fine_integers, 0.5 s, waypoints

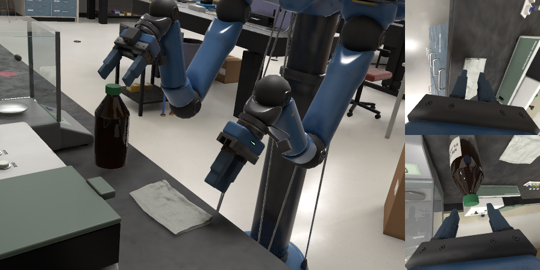R 642 -166 227, 76 7 -64, -9 100 0, 64. L 653 156 79, 57 -12 -81, 78 -22 58, 26. Camera 1313 541 492, -77 -51 -38, -59 80 12
64217,-16646,22650,-1048,22642,479,6420,65271,15560,7902,20702,15942,5464,2620

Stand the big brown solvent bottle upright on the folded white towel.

66016,-16446,19250,-1053,22638,478,6420,65285,15560,7889,20703,15943,5464,2620
